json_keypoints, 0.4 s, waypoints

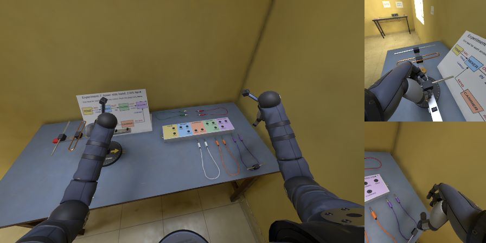R 517 -501 259, 0 0 -100, 42 -91 0, 25, tips 16 19 107, 16 74 107, 6 44 74, -10 41 66, -22 39 59. L 665 294 221, 53 -2 -85, 0 -100 2, 16, tips 15 -25 124, 15 -69 126, 6 -42 73, -10 -41 64, -21 -39 59. Base. Head -12 45. Camera 129 -17 754, 69 -15 -71, -21 -98 0
{"right": {"points": [516.7, -501.3, 379.0, 507.8, -480.5, 259.0, 526.8, -521.1, 258.9], "thumb": [15.8, 19.2, 106.5], "index": [16.4, 74.4, 107.3], "middle": [6.5, 43.8, 74.0], "ring": [-9.9, 40.7, 65.9], "little": [-21.5, 39.3, 59.3]}, "left": {"points": [601.1, 297.1, 322.9, 665.0, 276.4, 221.8, 665.1, 312.6, 220.9], "thumb": [15.0, -24.7, 124.2], "index": [15.0, -69.5, 125.8], "middle": [6.3, -42.4, 73.1], "ring": [-9.5, -40.7, 64.1], "little": [-20.8, -38.6, 58.5]}, "base": [0.0, 0.0, 0.000], "head": [-0.208, 0.793]}

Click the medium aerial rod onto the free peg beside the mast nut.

{"right": {"points": [516.7, -501.5, 378.8, 507.7, -480.5, 258.9, 526.9, -521.5, 258.8], "thumb": [15.5, 19.4, 105.8], "index": [16.9, 74.5, 107.3], "ring": [-10.0, 40.7, 66.1], "little": [-21.2, 38.9, 59.0]}, "left": {"points": [625.3, 298.4, 354.5, 666.2, 281.1, 242.0, 667.1, 310.7, 241.7], "thumb": [15.0, -28.7, 124.2], "index": [15.0, -62.6, 125.8], "middle": [6.4, -43.4, 74.3], "ring": [-9.5, -40.6, 65.9], "little": [-20.7, -38.6, 58.9]}}
